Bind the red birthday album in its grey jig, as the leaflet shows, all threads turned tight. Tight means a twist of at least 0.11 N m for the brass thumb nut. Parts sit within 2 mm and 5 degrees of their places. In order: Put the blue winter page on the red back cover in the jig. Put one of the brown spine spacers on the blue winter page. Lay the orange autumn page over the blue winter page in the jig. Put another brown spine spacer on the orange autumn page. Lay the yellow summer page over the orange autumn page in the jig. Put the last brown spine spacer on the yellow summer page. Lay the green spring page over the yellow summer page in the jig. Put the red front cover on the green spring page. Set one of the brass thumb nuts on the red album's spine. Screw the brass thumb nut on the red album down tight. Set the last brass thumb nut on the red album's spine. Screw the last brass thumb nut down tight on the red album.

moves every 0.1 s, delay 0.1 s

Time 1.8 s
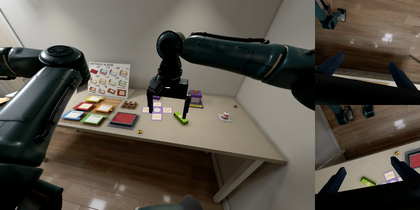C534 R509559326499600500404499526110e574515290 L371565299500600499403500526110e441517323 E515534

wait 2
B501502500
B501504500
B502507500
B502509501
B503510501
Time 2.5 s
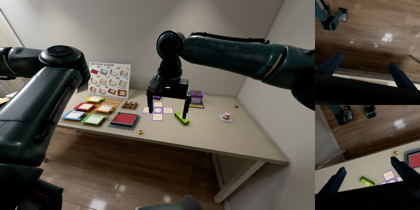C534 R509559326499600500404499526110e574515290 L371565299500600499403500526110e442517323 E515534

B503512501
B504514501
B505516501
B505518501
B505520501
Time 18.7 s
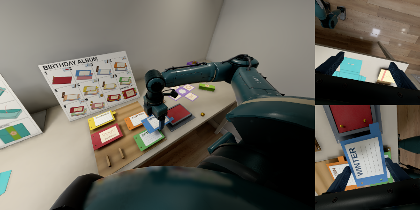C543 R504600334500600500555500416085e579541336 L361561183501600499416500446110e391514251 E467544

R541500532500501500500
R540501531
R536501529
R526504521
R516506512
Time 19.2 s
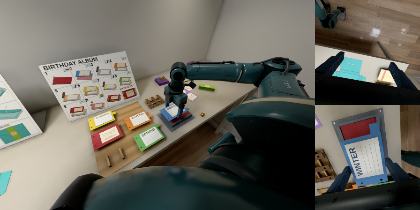C543 R523601349500600500554500416085e595540326 L361562183501600499416500446110e391514252 E467544

R508505505
R502502502
hold
hold
hold
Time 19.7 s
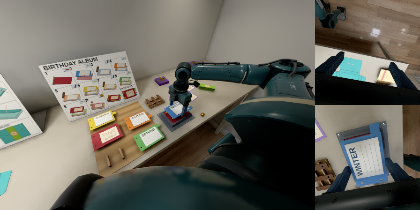C543 R526602351500600500554500416085e596540325 L361562183501600499416500446110e391514252 E467544

hold
R500503499
R500506499
R500507500
R500507500
R500509500
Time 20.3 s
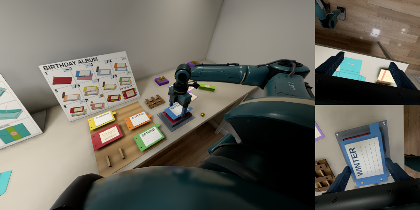C543 R526605351500600500554500416085e596541325 L361562183501600499416500446110e391514252 E467544

R500511500
R500511500
R500509500
R500506499
hold
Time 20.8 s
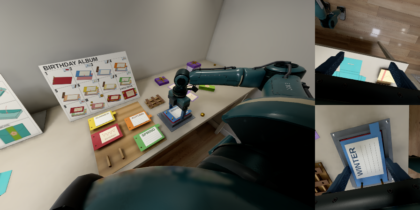C543 R526610351500600500554500416085e595542325 L361562183501600499416500446110e391514252 E467544

hold
R500501500499500500512
hold
R500501500
hold
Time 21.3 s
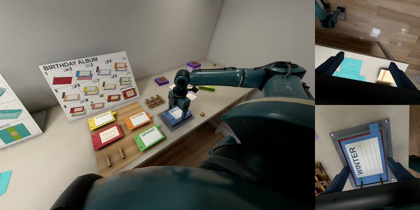C543 R526610351500600500554500416097e595542325 L361562183501600499416500446110e391514252 E467544

hold
hold
R500492500500500499514
R498483502
R491476509
R483476518e483494514
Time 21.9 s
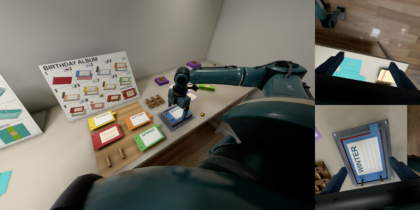C543 R525605352500600500554500416110e594541326 L361562183501600499416500446110e391514252 E467544

R474486527e473496520
R467496534e463499524
R465501536500501500500e459502523
R465502536e458502520
R467502534e460502516
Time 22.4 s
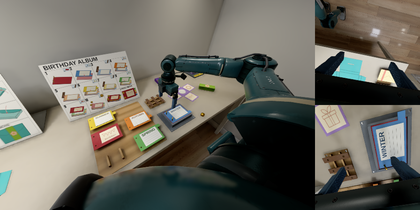C543 R510600368500600499553499415110e575540338 L361561183501600499416500446110e391514252 E467544

R470502531e461502513
R476501525e468502509
R484501517e479500505
R493501508
R498500503
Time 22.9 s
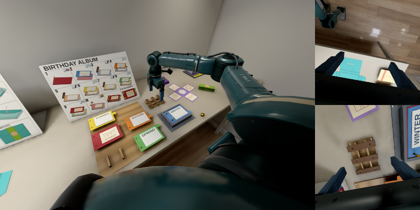C543 R497601381500600499553499415110e560541342 L361562183501600499416500446110e391514252 E467544

hold
hold
R499508500500500500497
R499517500
R499522500500499500497
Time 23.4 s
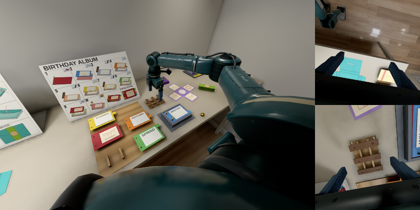C543 R496604382500600500553500415107e559543342 L361562183501600499416500446110e391514252 E467544

R499522500
R499520500500499500497
R499515500
R500508500500500500497
hold
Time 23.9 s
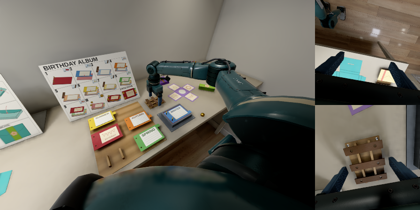C543 R496613382500600500554500416098e558547342 L361562183501600499416500446110e391514252 E467544

R500500500
R500500500500500500497
hold
R500500500500500500497
hold
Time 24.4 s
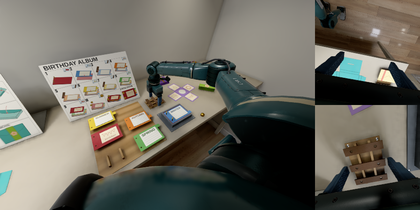C543 R496613382500600500554500416092e558547342 L361562183501600499416500446110e391514252 E467544

R500500500500500500497
hold
R500500500500500500497
hold
R500500500500500500497
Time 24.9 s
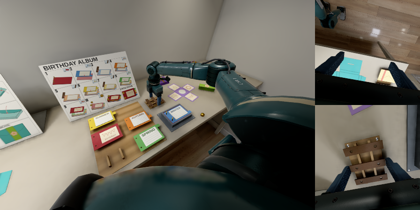C543 R496613382500600500554500416085e558547342 L361562183501600499416500446110e391514252 E467544

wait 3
R500490500
R501480498
R505472490
R511470480
R518479468e531487493
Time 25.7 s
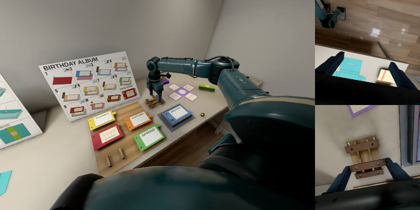C543 R497604379500600500554500416085e564543341 L361562183501600499416500446110e391514252 E467544

R523492458
R525499454
R525500454
R524501456
R522501460
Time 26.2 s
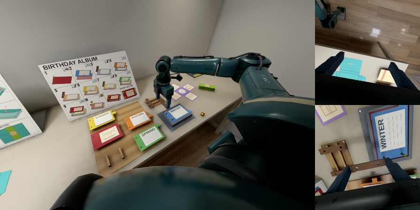C543 R510600356500600501554501416085e583540334 L361561183501600499416500446110e391514252 E467544

R516504470
R509507482
R504506492
hold
hold
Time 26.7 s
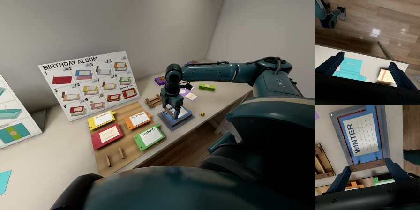C543 R516602344500600500554500416085e589541330 L361561183501600499416500446110e391514251 E467544

R500500500
R500501500
R500503500
R500506500500501500500
R500507500
R500508500
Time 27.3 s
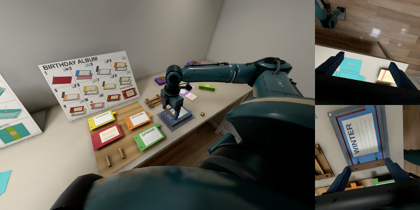C543 R516603344500600500553500415085e589541330 L361561183501600499416500446110e391514252 E467544

R500509500
R500510500
R500511500
R500511500
hold
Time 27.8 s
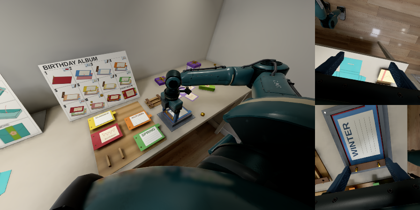C543 R516609344500600500553500415085e588543330 L361561183501600499416500446110e391514252 E467544

R500502500
hold
hold
R500502500499500500512
hold
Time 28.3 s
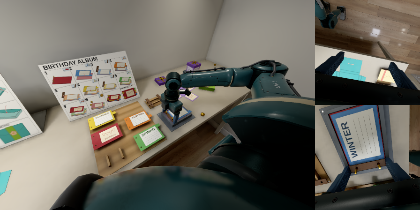C543 R516609344500600500553500415087e589543330 L361561183501600499416500446110e391514252 E467544

hold
hold
hold
hold
R500492501500500500514e498493501
R498483501e499490501
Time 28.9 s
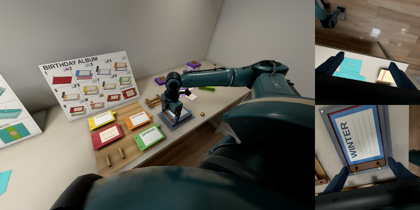C543 R516607344500600501553501415103e589542330 L361561183501600499416500446110e391514251 E467544

R487476499e491494506
R474476497e477496514
R462486497500501499500
R453496496500502499500
R449501495500502500500
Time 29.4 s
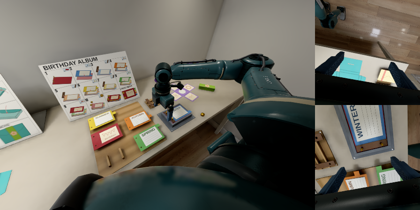C543 R500600343501600500552500415110e574540338 L361561183501600499416500446110e391514252 E467544

R449502495500502501500
R452502496
R457501496500501500500
R466501497e466498504
R477500498500501500500
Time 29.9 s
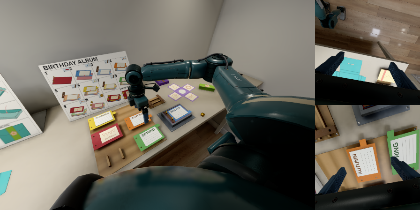C543 R476601341501600500550499413110e550542344 L361561183501600499416500446110e391514252 E467544

R489500499
hold
hold
hold
R499507500500500501497
R498515500500499501500
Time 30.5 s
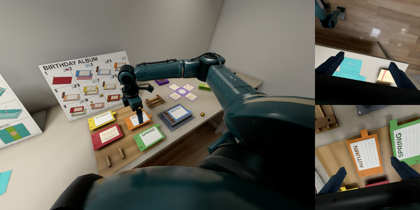C543 R473601341500600500549500413109e547542344 L361561183501600499416500446110e391514252 E467544

R498520500500499500497
R498520499
R498517499501500500497
R500514500
R500508500500500500497
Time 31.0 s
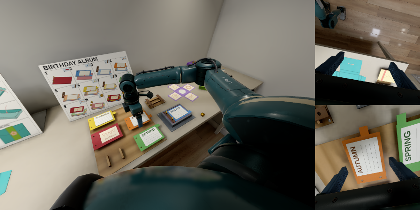C543 R472611340500600500550500413101e546547343 L361561183501600499416500446110e391514252 E467544

hold
hold
R500500500500500500497
hold
R500500500500500500497
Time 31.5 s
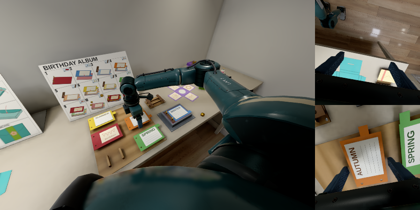C543 R472612340500600500550500413095e546547343 L361561183501600499416500446110e391514252 E467544

hold
R500499500500500500497
hold
R500500500500500500497
hold
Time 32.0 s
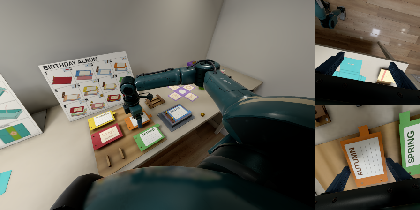C543 R472612340500600500550500413086e546547343 L361561183501600499416500446110e391514252 E467544

R500500500500500500497
R500500500
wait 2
R500490500
R503480501
R514474503
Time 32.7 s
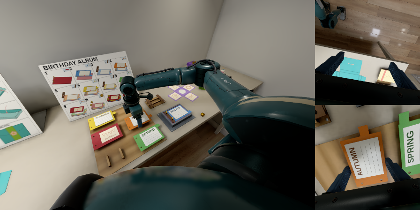C543 R472609340500600500550500413085e546545344 L361561183501600499416500446110e391514252 E467544

R528474506500499500500
R540483508e541490496
R548494510500499500500e547493492
R550500510499499500500e550496488
R551501510499499500500
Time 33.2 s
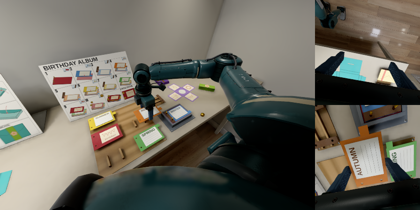C543 R494600345499600500551500414085e569541340 L361562183501600499416500446110e391514252 E467544

R551500510500499499500
R551500510500499499500
R549500510
R544501509500499500500
R532504506
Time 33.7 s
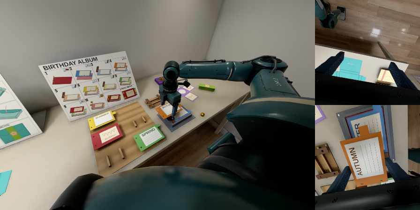C543 R519600350500600500553500415085e592540327 L361561183501600499416500446110e391514252 E467544

R519506504500499499500
R508505502
R502502501
hold
R500500500
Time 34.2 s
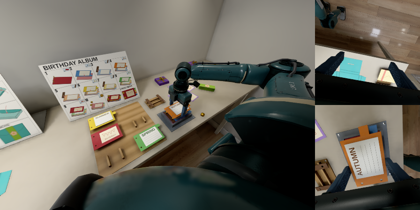C543 R526602351500600500554500416085e596540325 L361561183501600499416500446110e391514252 E467544

hold
R499503500
R499506499
R500507499
R500507500
R500508500
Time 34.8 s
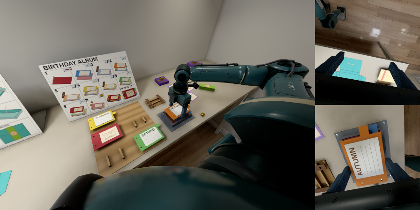C543 R526605351500600500554500416085e595541325 L361561183501600499416500446110e391514252 E467544

R500510500
R500511500
R500509500
R500505500
hold
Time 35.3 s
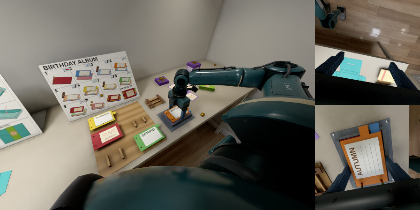C543 R526610351500600500554500416085e595542325 L361561183501600499416500446110e391514252 E467544

hold
R500501500500500500512
hold
hold
hold
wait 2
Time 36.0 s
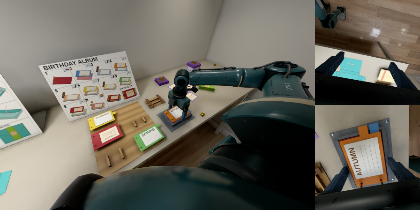C543 R526610351500600501554501416097e595542325 L361561183501600499416500446110e391514252 E467544

R500501500
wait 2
R500491500499500500514
R498481502
R487476508
R475478516e478493518
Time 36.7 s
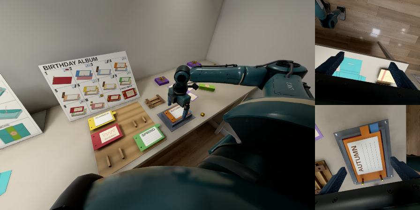C543 R524603352500600500554500416110e594541327 L361561183500600499416500446110e391514252 E467544

R465487523
R459496528
R456501529
R455502528501501500500
R457502527
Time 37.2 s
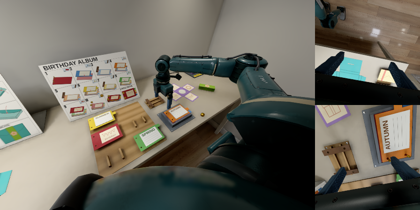C543 R502600367500600499553499415110e571541339 L361562183501600499416500446110e391514252 E467544

R461502526e456501512
R470501520e465497508
R479501514e476499504
R490500507
R497500502
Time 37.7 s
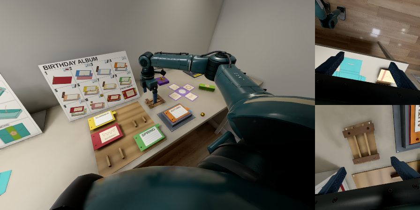C543 R488601376500600499553499415110e555541343 L361562183501600499416500446110e391514252 E467544

hold
hold
R500509500500500500497
R499517501
R499522500500499500500
R499522500500499500497
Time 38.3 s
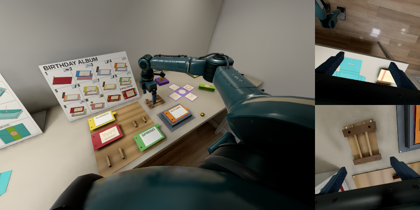C543 R487605376500600500553500415107e554544343 L361562183501600499416500446110e391514252 E467544

R500520500
R500515500501500500497
R500509500
R500502500500500500497
hold
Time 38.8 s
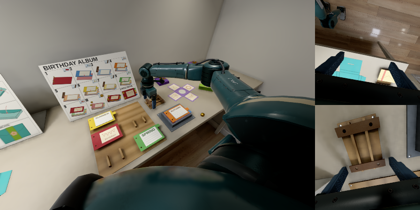C543 R487614376500600500554500416098e553547343 L361562183501600499416500446110e391514252 E467544

R499499500500500500497
hold
R500500500500500500497
hold
R500500500500500500497
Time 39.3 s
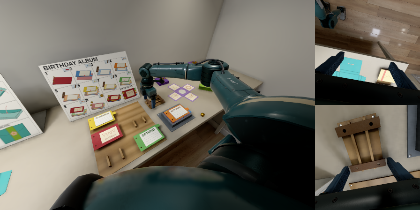C543 R487613376500600500554500416092e553547343 L361562183501600499416500446110e391514252 E467544

hold
R500500500500500500497
hold
R500500500500500500497
hold
hold
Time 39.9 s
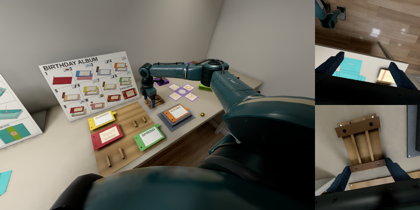C543 R487613376500600500554500416085e553547343 L361562183501600499416500446110e391514252 E467544

hold
R500490500
R501480499
R508472491
R517470482
R526479473e535488494
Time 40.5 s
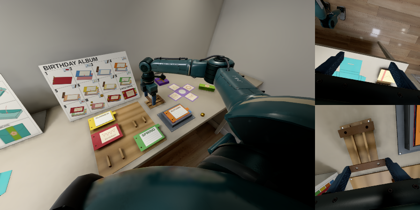C543 R491602372500600500554500416085e559543342 L361562183501600499416500446110e391514252 E467544

R533493465e541493490
R535499461499500500500e545497486
R536500461e542497484
R535501463
R531501466499500500500
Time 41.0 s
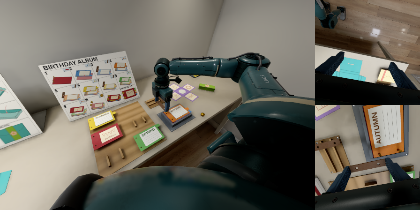C543 R509600352500600501554501416085e582540335 L361561183501600499416500446110e391514252 E467544

R523505475
R514507485
R506505493
hold
R500501500
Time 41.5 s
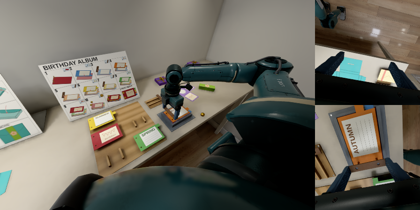C543 R516602344500600500554500416085e589540330 L361561183501600499416500446110e391514252 E467544

hold
hold
hold
R500503500
R500506500
R500507500
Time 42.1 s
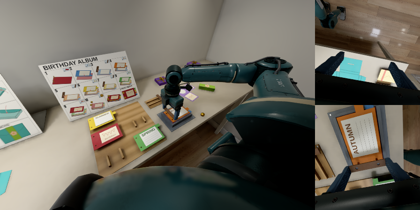C543 R516604345500600500554500416085e589541330 L361561183501600499416500446110e391514252 E467544

R500506500
R500507500
R500509500
R500510500
R500509500
